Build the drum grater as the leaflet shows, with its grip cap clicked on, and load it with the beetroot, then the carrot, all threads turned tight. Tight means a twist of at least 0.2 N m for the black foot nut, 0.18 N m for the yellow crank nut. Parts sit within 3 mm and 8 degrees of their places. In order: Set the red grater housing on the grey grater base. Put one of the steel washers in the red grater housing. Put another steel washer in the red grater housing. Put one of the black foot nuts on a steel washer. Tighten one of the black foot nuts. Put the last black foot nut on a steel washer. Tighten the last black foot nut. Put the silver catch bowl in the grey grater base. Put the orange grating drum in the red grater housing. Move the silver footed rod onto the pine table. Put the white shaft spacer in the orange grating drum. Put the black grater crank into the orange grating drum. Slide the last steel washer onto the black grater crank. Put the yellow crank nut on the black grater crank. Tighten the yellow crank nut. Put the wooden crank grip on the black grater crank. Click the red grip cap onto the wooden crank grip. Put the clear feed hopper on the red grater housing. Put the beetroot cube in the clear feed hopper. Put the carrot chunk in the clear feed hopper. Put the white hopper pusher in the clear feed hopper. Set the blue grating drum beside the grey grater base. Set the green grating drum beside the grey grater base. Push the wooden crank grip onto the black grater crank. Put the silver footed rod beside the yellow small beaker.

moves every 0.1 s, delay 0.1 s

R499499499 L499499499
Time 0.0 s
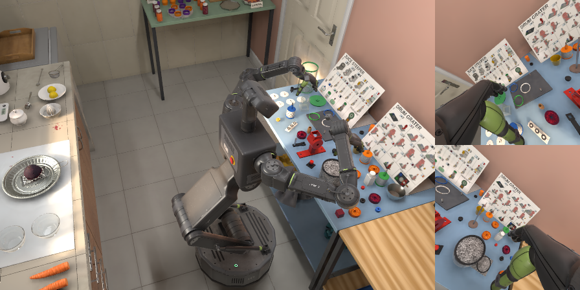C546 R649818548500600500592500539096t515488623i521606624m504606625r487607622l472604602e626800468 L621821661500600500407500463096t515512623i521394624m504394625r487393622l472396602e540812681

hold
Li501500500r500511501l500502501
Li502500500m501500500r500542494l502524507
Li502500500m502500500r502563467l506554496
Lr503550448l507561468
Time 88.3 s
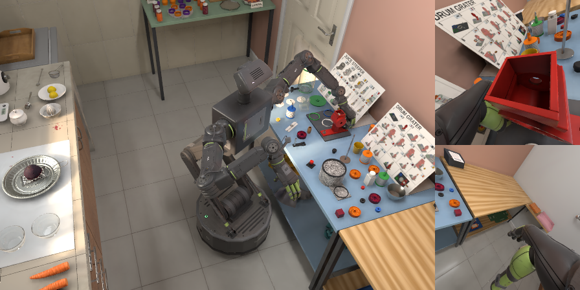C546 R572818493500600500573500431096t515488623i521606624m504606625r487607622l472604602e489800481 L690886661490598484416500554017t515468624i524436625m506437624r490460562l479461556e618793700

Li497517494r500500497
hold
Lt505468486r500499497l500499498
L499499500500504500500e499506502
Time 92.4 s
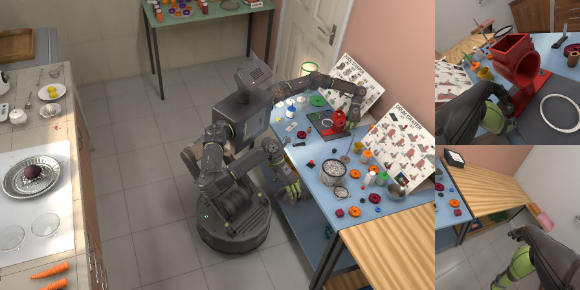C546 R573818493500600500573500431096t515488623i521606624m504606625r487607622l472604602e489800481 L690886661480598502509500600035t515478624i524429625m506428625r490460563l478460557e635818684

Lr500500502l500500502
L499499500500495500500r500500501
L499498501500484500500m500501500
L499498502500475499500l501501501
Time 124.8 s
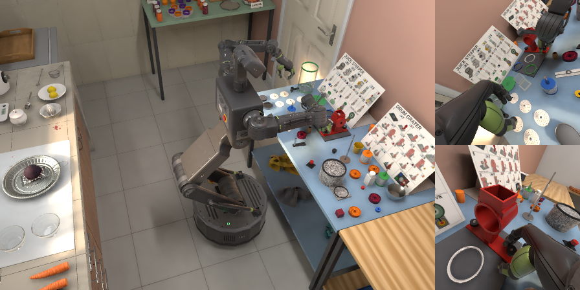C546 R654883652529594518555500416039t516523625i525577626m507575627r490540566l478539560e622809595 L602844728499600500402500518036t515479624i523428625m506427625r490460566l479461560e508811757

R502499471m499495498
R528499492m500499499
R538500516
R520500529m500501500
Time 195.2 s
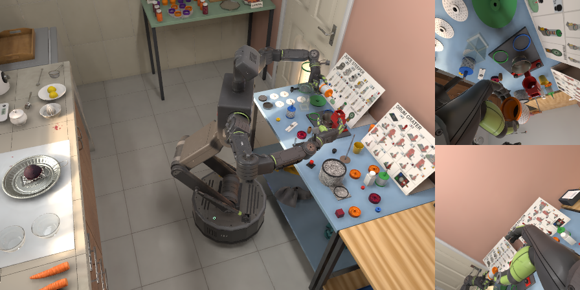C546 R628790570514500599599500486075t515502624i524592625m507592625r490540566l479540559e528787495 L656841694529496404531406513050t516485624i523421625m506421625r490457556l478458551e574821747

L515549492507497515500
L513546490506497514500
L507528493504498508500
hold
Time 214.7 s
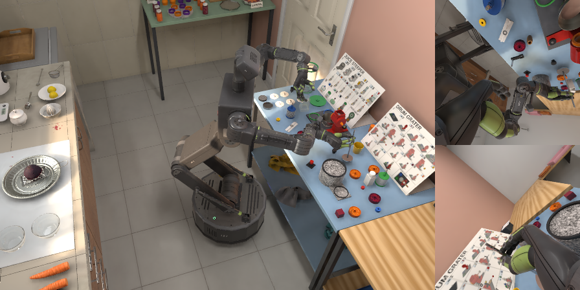C546 R678846600599500514514500401003t515535624i524552626m506555624r490543556l478542551e598818558 L622820654529502404549414513061t515491624i524416625m506415625r490460566l478461560e567814752

R498462486
R498464477501501500500
R499466470501502500500e494475475 Le500501500
R499471464501502500500e492474475
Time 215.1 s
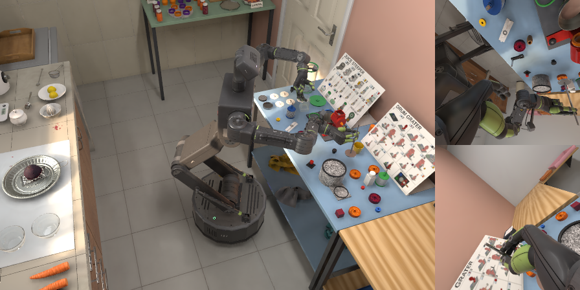C546 R677831591599500512512501401003t515535624i524552626m506555623r490543556l478542551e597808548 L622820654529502404549414513061t515491624i524416625m506415625r490460566l478461560e567814752

R498477460501502500500e489477472 Le499497501
R498486457501502501500
R498491455501502500500t504511497
R498497454501502500500
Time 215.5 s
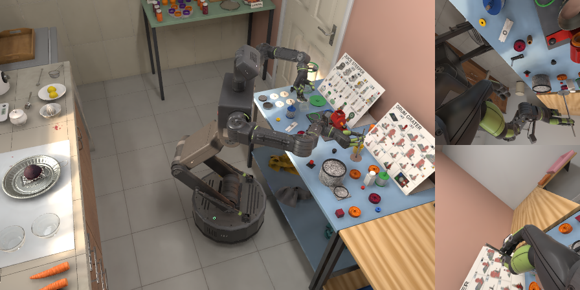C546 R677825573600501509509502400003t515535624i524552626m506555624r490543556l478542551e591801535 L622820654529502404549414513061t515491624i524416625m506415625r490460566l478461560e566814752

R498498454500502500500
R498498455500502501500
R498498455501502501500
R498498454501503500500
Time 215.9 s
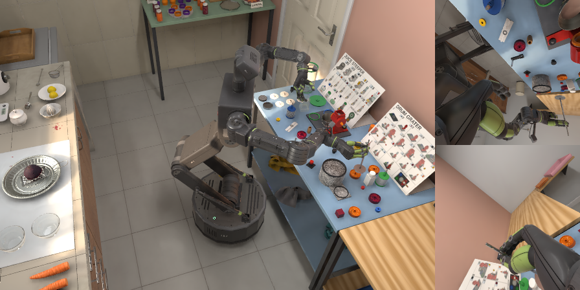C546 R678825554600502506506503400003t516536624i524552626m507555624r490543556l478542551e583800523 L622820654529502404549414513061t515491624i524416625m506415625r490460566l478461560e566814752

R498499454501503500500
R498499455
R498498455501502501500
R498498454501502501500
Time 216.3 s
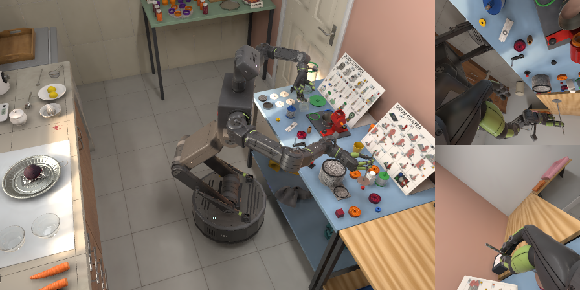C546 R678825534600503503502504400003t516536624i524552626m507555624r490543556l478542551e575800514 L622820654529502404549414513061t515491624i524416625m506415625r490460566l478461560e566814752

R498498454501502500500
R498499455501502500500
R498498455501502501500
R498498455500502501500e486499490
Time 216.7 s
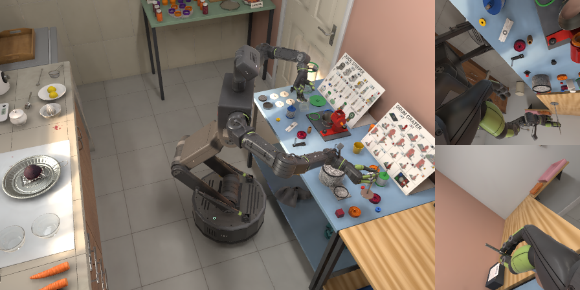C546 R678825514600504500500506400003t516536624i524552626m507555624r490543556l478542551e567801507 L622820654529502404549414513061t515491624i524416625m506415625r490460566l478461560e566814752

R497498455500502500500e488498492
R497500456501503500500e489500493
R498503456
R498510458501502501500
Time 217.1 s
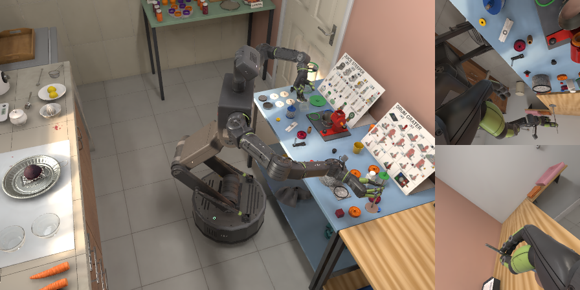C546 R677825494600504497496507400003t516536624i524552626m507555624r490543556l478542551e562801504 L622820654529502404549414513061t515491624i524416625m506415625r490460566l478461560e566814752

R498518461501503501500
R498525466
R499530470501502501500
R498534472501502501500
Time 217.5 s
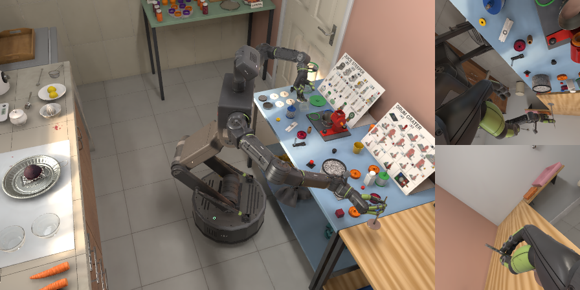C546 R677836478600506494493508401003t516536624i524552626m507556624r490543556l478542551e562807503 L622820654529502404549414513061t515491624i524416625m506415625r490460566l478461560e566814752

R498532476501502500500
R498519486500502500500
R499504496
R499497501
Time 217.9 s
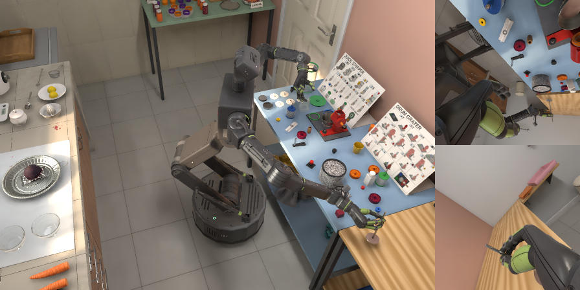C546 R677846472599506492491508401003t515536624i524551625m507556624r490543556l478542551e565812505 L622820654529502404549414513061t515491624i524416625m506415625r490460566l478461560e566814752

hold
hold
hold
R499498501
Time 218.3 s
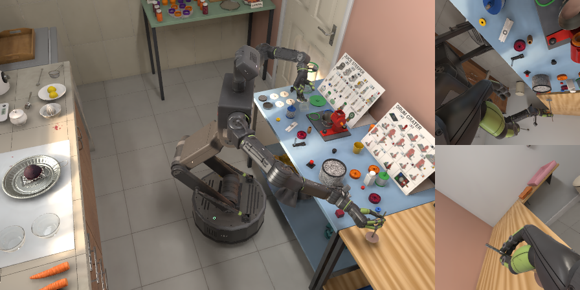C546 R677846472599506491491508401003t516536624i524551625m507556624r490543556l478542551e565812505 L622820654529502404549414513061t515491624i524416625m506415625r490460566l478461560e566814752

hold
Rt505510496i497492496
hold
hold
